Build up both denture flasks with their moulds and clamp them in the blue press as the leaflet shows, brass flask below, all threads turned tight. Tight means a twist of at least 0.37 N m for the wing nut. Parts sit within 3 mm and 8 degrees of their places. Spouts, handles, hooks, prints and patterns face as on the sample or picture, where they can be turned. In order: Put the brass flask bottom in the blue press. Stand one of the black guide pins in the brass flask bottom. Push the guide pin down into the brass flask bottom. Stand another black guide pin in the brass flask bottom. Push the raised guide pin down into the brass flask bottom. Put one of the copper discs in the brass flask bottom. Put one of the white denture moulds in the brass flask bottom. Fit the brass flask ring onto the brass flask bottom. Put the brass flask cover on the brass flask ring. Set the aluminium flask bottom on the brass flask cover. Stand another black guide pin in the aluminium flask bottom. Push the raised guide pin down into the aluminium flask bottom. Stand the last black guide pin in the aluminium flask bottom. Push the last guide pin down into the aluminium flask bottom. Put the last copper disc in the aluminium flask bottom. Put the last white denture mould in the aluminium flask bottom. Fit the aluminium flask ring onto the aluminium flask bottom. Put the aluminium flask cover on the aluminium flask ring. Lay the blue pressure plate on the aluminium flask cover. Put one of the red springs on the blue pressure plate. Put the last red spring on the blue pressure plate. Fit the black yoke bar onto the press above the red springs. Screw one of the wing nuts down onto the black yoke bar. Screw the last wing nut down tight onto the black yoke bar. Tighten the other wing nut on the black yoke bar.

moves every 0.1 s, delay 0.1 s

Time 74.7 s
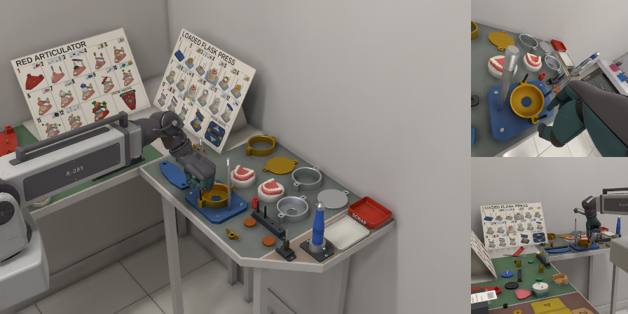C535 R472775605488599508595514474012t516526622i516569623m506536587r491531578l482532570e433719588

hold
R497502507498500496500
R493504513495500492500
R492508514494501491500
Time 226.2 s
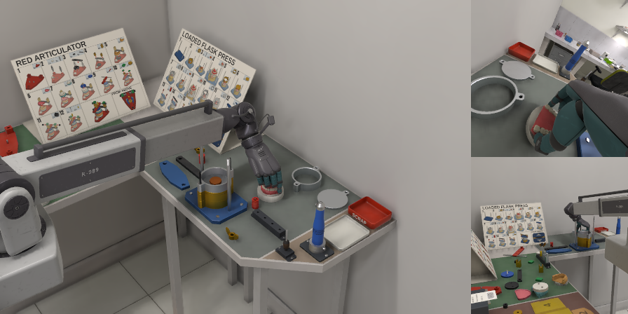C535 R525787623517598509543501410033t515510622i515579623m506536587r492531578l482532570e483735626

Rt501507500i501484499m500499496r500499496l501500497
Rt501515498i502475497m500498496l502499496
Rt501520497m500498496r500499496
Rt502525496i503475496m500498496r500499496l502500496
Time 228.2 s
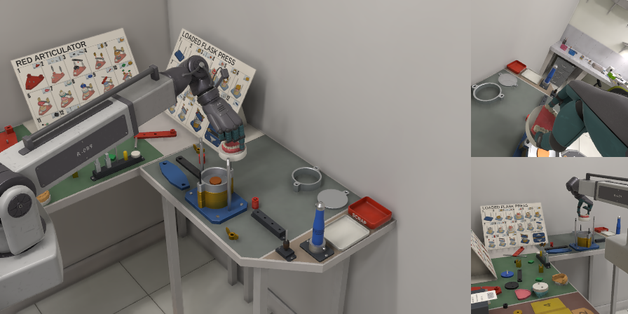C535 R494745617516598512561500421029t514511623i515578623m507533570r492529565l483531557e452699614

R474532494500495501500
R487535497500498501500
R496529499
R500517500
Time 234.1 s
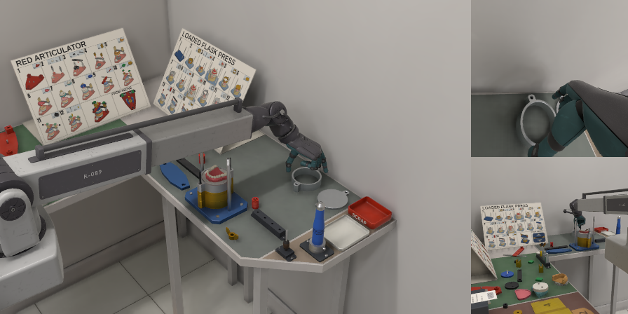C535 R552785637500600500599500487065t515490622i515603618m506536586r491531578l482532570e503732623

hold
R500506500
R500513500500501501500
R500515500
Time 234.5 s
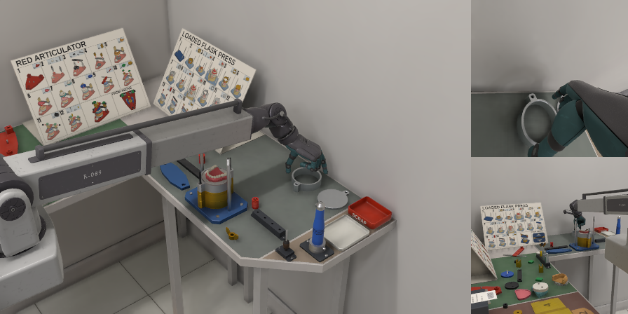C535 R552787638500600500599500487065t515490622i515603618m506536586r491531578l482532570e503733623

R500513500
R500508500
hold
hold
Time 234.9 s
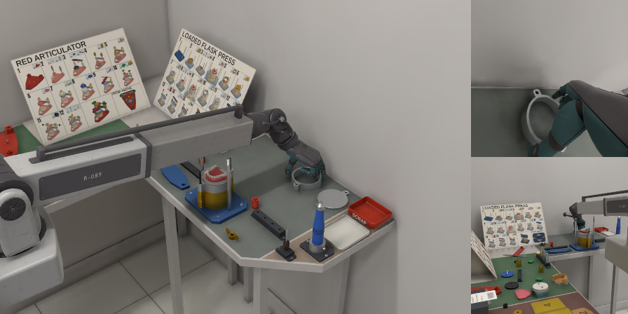C535 R551791638500600500599500486065t515490622i515603618m506536586r491531578l482532570e504737624

R501500499t500502500i500498501
Rt500506500i500495502
Ri500493502
Rt500505500i500492502
Rt500501500i500501499
Rt500510502i500494502m500499499r500500498l501500499
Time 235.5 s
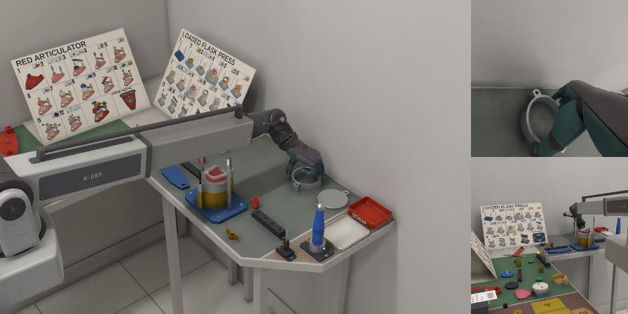C535 R552791638500600500599500486057t515495622i515599620m506536586r491531578l482532570e504738624

Rt500520501i500484503m500498496r500499496l501499496
Rt501527500i501476503
Ri501477503m500498496r500499496l501499496
Ri501477503m500498496r500499496l502500496
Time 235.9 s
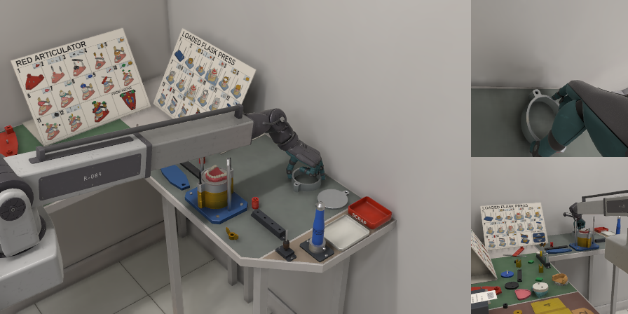C535 R552791638500600500599500486054t515497622i515598620m506535583r491530575l483531566e504737624

R500498500t501526500m500499496r500499496
R500490500m500499496r500499496l501500496
R499479499m501499496r500499496l500499496
R492466496m501499496r500499496l500499496
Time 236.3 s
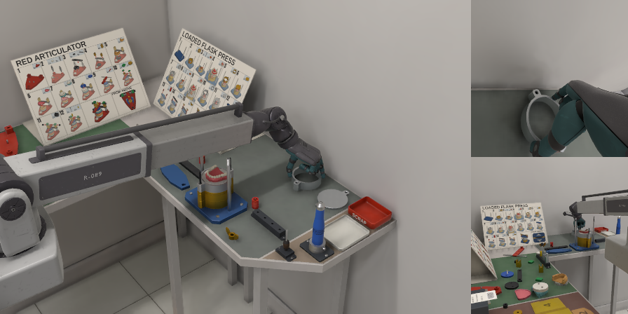C535 R552789638500600500599500486053t515498623i515598620m506533578r492529571l484531561e504736624

R484457493500501500500m500499496r500499496l500500497
R472459490500503500500m500499496r500500496
R462465487500504500500
R457470484500504500500m500500497r500500497
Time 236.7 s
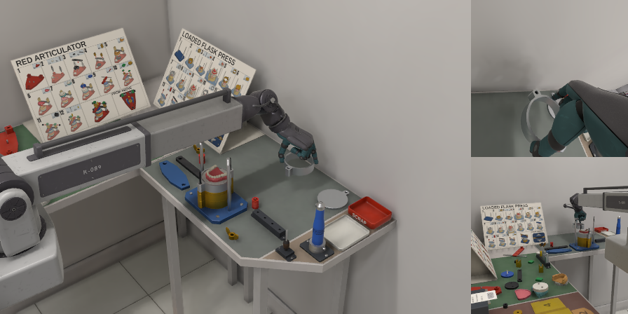C535 R542773635500600501599500483052t515498623i515598620m507532573r492528567l483531557e497723621

R456471483499504501500
R455471484499504501500
R456472485500504501500m500501499r500500497
R455472484500504500500
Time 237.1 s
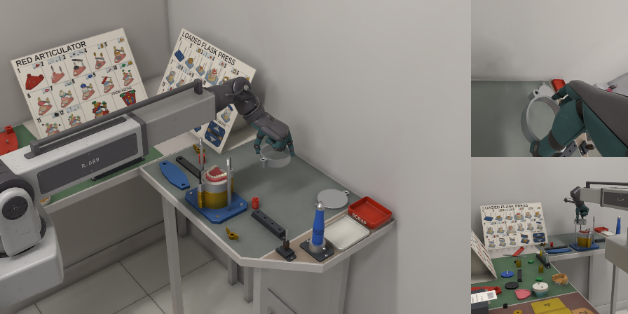C535 R524761628500600500597500478053t515498623i515598620m507532571r492528566l483531557e479712616

R455472484500504500500
R455472484500504501500
R455472484500504501500
R456471484499504501500
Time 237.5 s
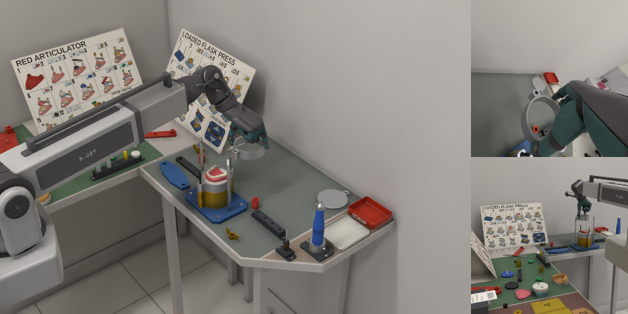C535 R504749622500600501596500472053t515498623i515598620m507533570r492528565l483531557e461702610

R456473484499503501500
R458481485500503501500
R463494487500504501500
R479517492
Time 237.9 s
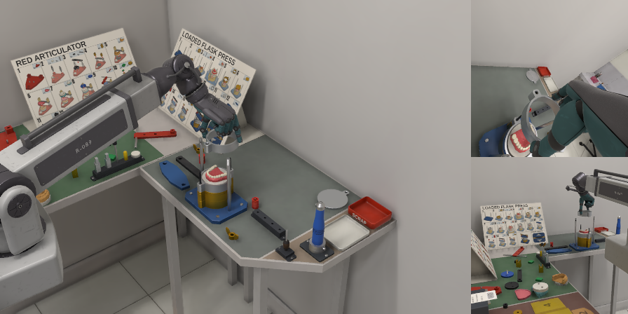C535 R486740615500600501595500468053t515498623i515598620m507533570r492528565l483531557e443694603

R493536497
R500537499
R501525500
R501512500
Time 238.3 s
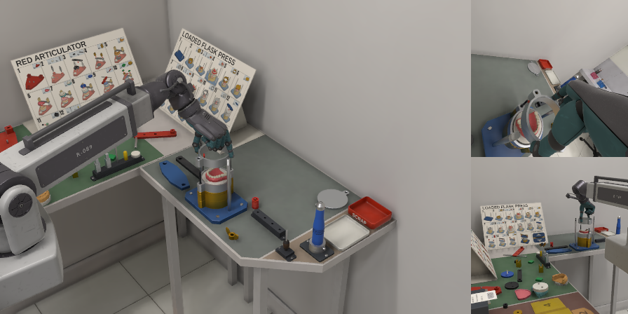C535 R482752614500600500594500466053t515498623i515598620m507533570r492528565l483531557e438702602

hold
R501500499
hold
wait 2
R501500500
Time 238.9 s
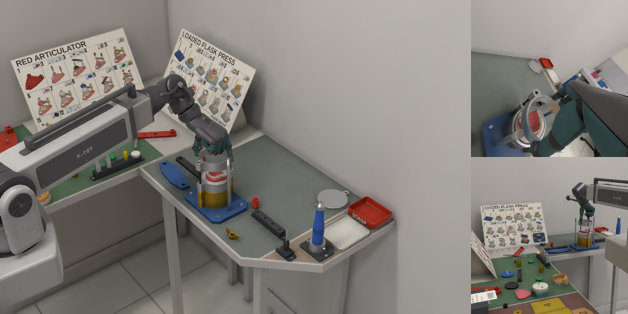C535 R482754614500600500594501466053t515498623i515598620m507533570r492528565l483531557e438705602

R502502501500501499500
R502503501500502499500
R502505500
R501505499
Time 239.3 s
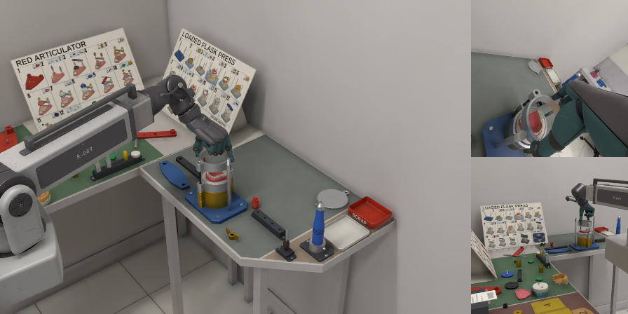C535 R482755614501600500593500464053t515498623i515598620m507533570r492528565l483531557e438706602

R501506499
R501505500
R501505500
R501503500
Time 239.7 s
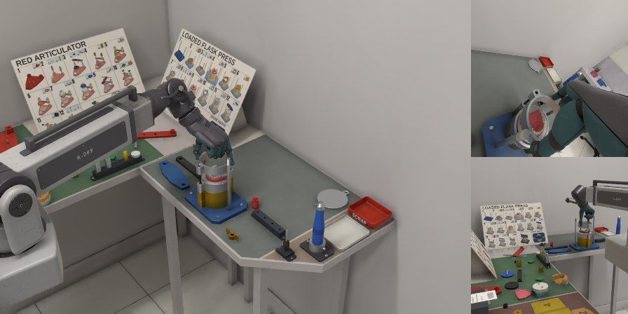C535 R482758614501600500593500464053t515498623i515598620m507533570r492528565l483531557e438708603

hold
hold
R501508499
R501515499
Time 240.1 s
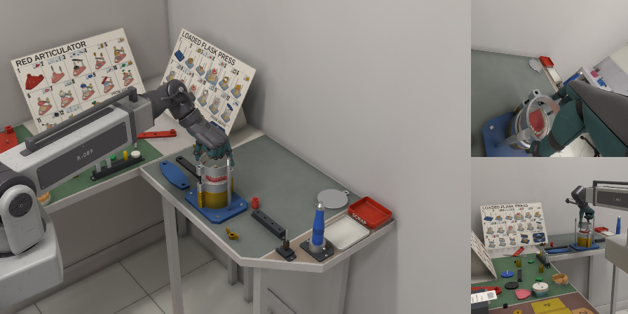C535 R482758614501600500593500464053t515498623i515598620m507533570r492528565l483531557e438709603

R501517500
R501515500
R501511500
R501507499
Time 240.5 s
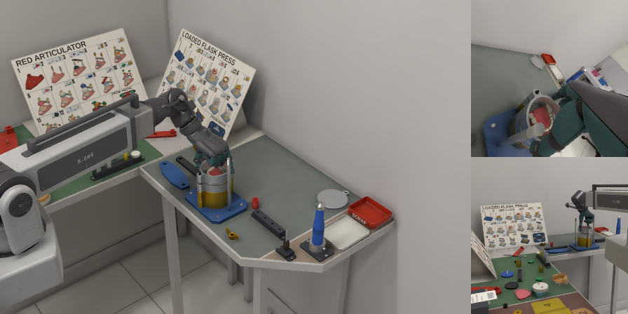C535 R482766614501600500593500464053t515498623i515598620m507533570r492528565l483531557e438714603

R501503499
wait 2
Rt500513501i501488503r500500499
Rt501500500i501500500r500500501l501500500
Rt500499500i500501500r499500500l500500499
R501500500r500500499l499500500
Rt500500501r500500499l500500501
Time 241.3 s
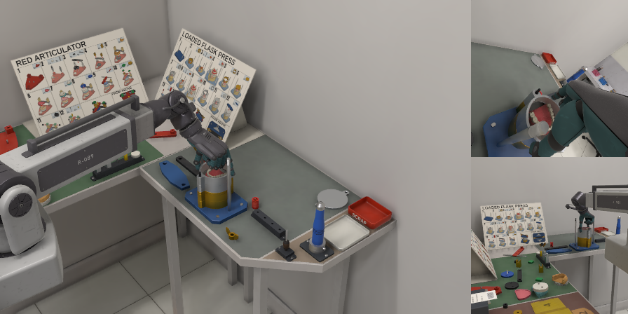C535 R482767614501600500593500464056t515495622i516600620m507533570r492528565l482531556e438716602

Ri500501500l500500501
Rt500498500i500502499
hold
Rt500499500i500501500
Rt500498500m500501508r500500503l500501504
Rm500502509r500502509l500501506
Rt500498499m500502509l500501510
R501495500i500501500m499502508r499502508l500501507
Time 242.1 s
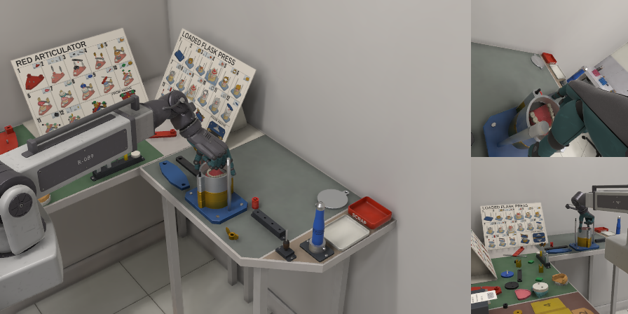C535 R482766614501600500593500464061t515492623i516602619m507533576r492529568l482531560e438715603

R501486500m499502507r499502505l500501506
R501473499m500502505l500501502
R501460499m500501503r500501502l500500502
R510461499500499500500r500500501l500500502
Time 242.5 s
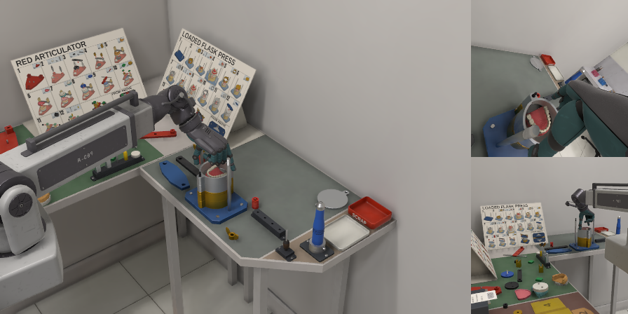C535 R482761614501600500593500464063t515491622i516603619m506536585r491531577l482532568e438711603

R524475500
R538493500500498500500
R547508500500497499500l500500502
R551517500499497499500
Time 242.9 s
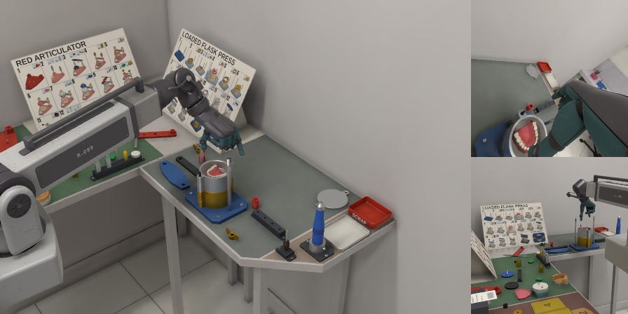C535 R491750614500600500594500466064t515491622i516603619m506536586r491531578l482532569e446702603

R553520500499497499500
R553520500500497499500
R552520499500497499500
R552520499500497499500
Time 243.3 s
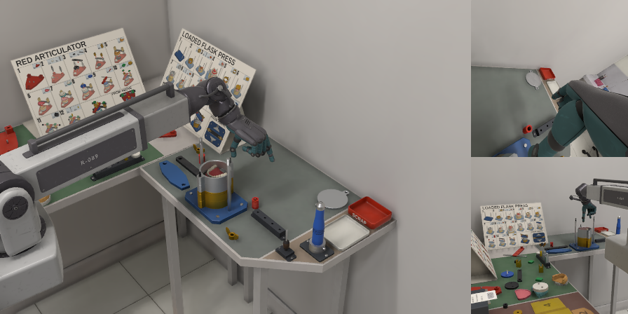C535 R512757614501600499595499470064t515491622i516603619m506536587r491531579l482532570e465708604

R552520500500497499500
R553520500501497498500
R552519500501497498500
R551519500500497499500
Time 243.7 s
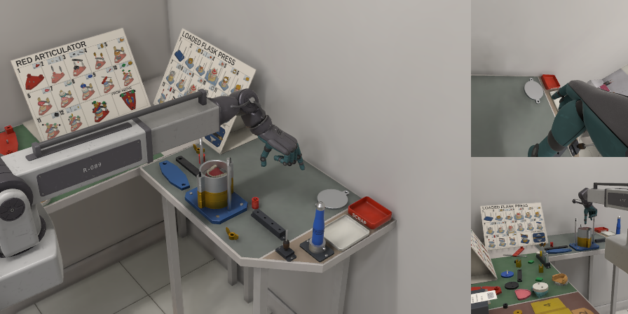C535 R534765614502600500597498474064t515491622i516603619m506536587r491531579l482532570e485715605

R552519500500497499500
R552521500500497499500
R552522499500497498500
R545526500500497498500
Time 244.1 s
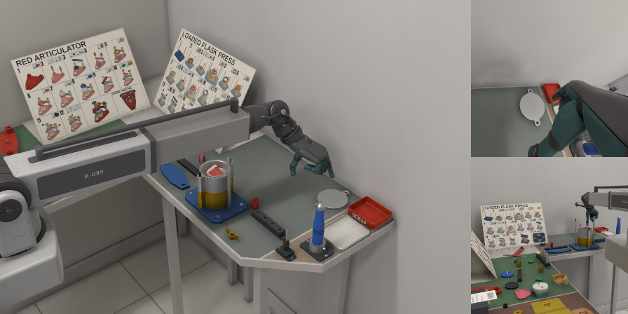C535 R555773614502600499598498478064t515491622i516603619m506536587r491531579l482532570e505722605

R534533500
R521535501
R509528500
R502518499
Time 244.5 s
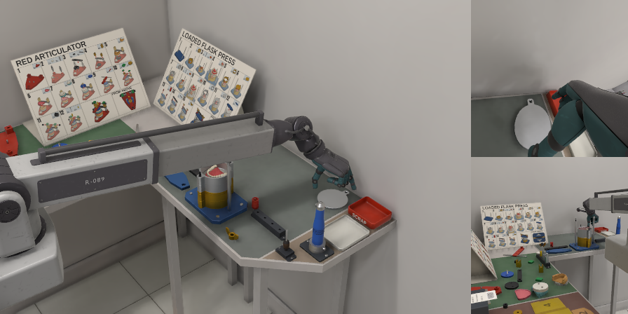C535 R570785615503600499598496481064t515491622i516603619m506536587r491531579l482532570e518733606

hold
R500502500500499500500
hold
hold
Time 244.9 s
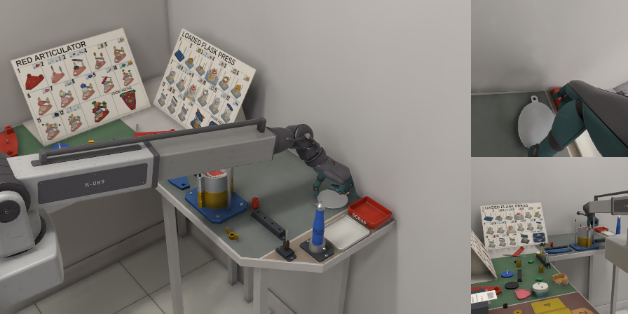C535 R570790614504600499598496481064t515491622i516603619m506536587r491531579l482532570e519737605

hold
Rt499495499i505488504
Rt499492497
Rt499490496
hold
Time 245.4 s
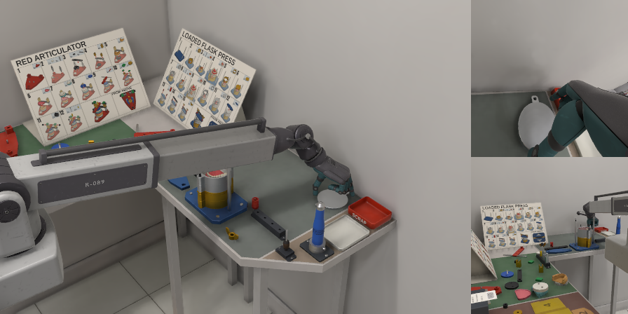C535 R570790614504600499598496482064t514487621i520594622m506536587r491531579l482532570e519737605

hold
Rt500499500
hold
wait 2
R502508499501501500500
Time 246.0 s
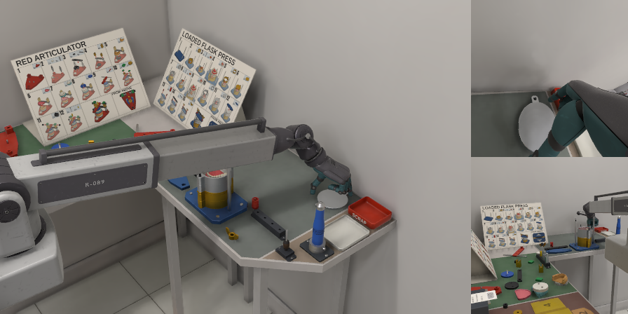C535 R570790614504600499598496482069t514480618i521591622m506536587r491531579l482532570e519737605

R504516499
R503517499
R501513500
R500508500t500501500
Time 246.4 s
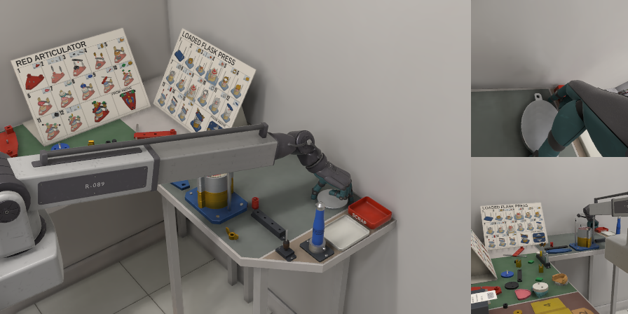C535 R572795614504600500598496481069t514480618i521591622m506536587r491531579l482532570e520742605

Rt500502500i501500500
Rt499503500
Rt499504500
Rt501511504i495499500
Rt501516504i494496500
Rt501517504
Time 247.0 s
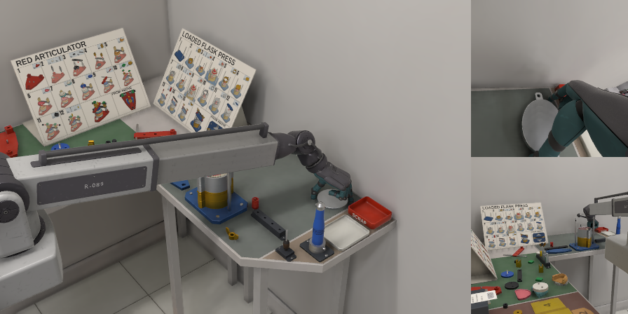C535 R571795614502600501598498481068t514481618i520592622m506536587r491531579l482532570e520742605

Rt502515503
hold
Rt502509502i500490501
Rt502515503i501483501m500499498r500499497l501500499
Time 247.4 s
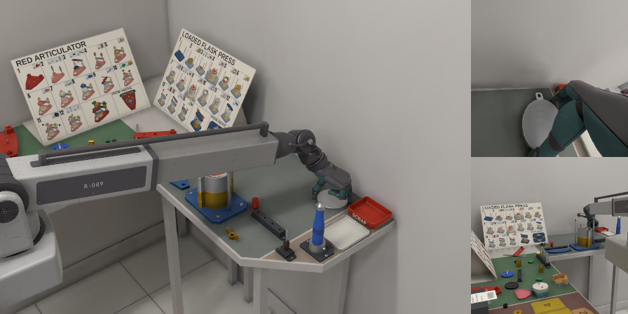C535 R571794615501600501598499481062t514487620i515590622m506536587r491531579l482532570e521741605

Rt501522503i501477500m500498496r500499496l501499496
Rt501525504i501476500m500498496r500499496l502499496
Rm500498496r500499496l502499496
Rm500498496r500499496l502500496
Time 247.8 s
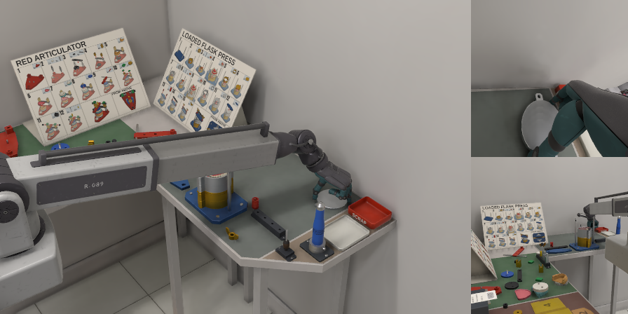C535 R571794614501600501598499481059t514486621i515585623m506535583r491531576l483531567e521741605

Rm501499496r500499496l501499496
Ri502479499m501499496r500499496l501499496
Rm500499496r500499496l500499496
R500507499m500499496r500499496
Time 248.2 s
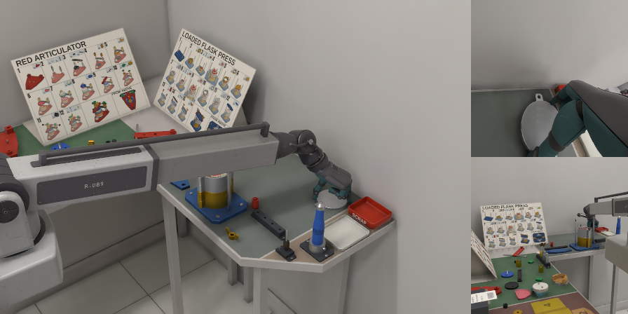C535 R571794614502600501598499481059t514485620i515584623m507533578r492529572l484530562e521741605

R500504500m500499496r500499496
R501501500m500500496r500499496l500501499
R501497500
R500488499
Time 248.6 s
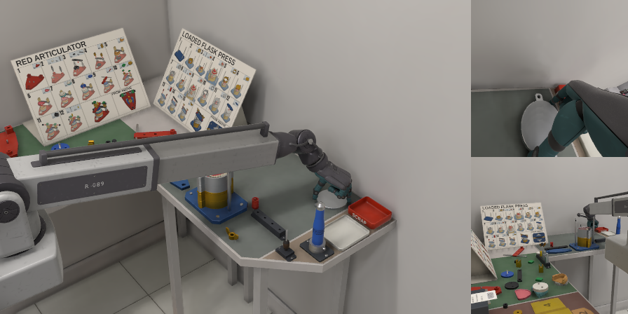C535 R571794614502600501598498481058t514485621i515585623m507532573r492528568l483530558e521741605

R498476499m500501497r500500497l500501499
R489463499
R479456500500499499500
R466457500
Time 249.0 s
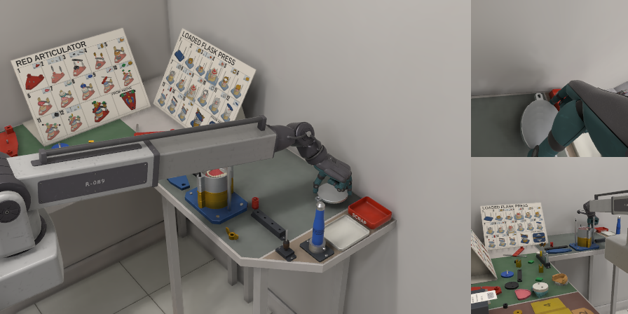C535 R570785614504600500598496481058t514487621i515586623m507533570r492528565l483531557e518733605

R456465499500499500500
R451468499500499501500t501523503r500501498
R450469500500499501500
R449469500500498501500
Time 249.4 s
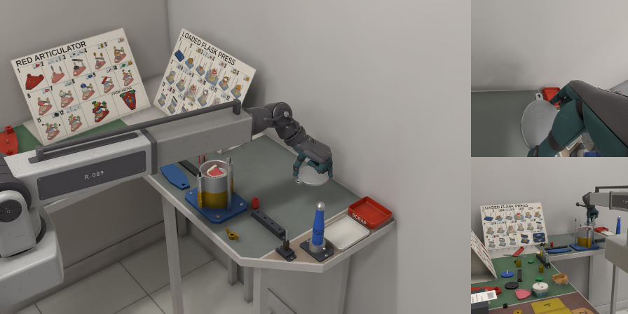C535 R553769614505600501598496482058t514487621i515586623m507533570r492528565l483531556e501720603

R449470500
R450470499500499501500
R449469500500499501500
R449469500500498501500
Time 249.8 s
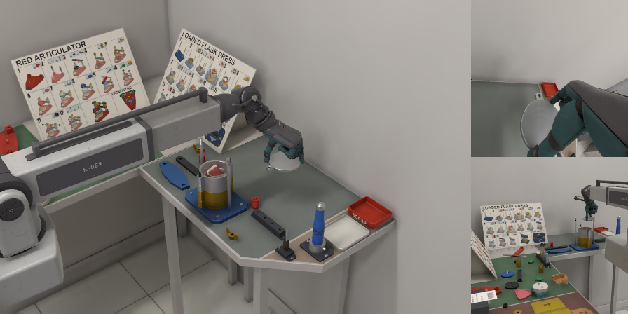C535 R532757614504600501599496484057t515487621i515586623m507533570r492529564l483531556e481709601

R450470500
R450470500500499501500t499522502
R451470500500499502500
R450470500
